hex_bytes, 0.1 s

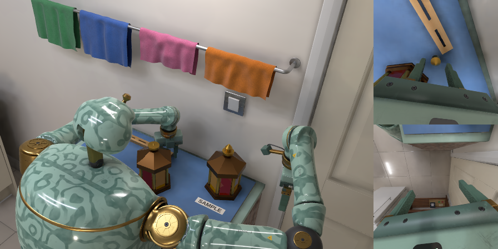R 333 845 799, 1 100 0, 33 0 94, 110. L -39 1068 1207, 0 100 0, 97 0 23, 50. Base. Camera 1119, 2 60 80, 100 -4 0

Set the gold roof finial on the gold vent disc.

8008008008008008000008068068608008008008BD800800800
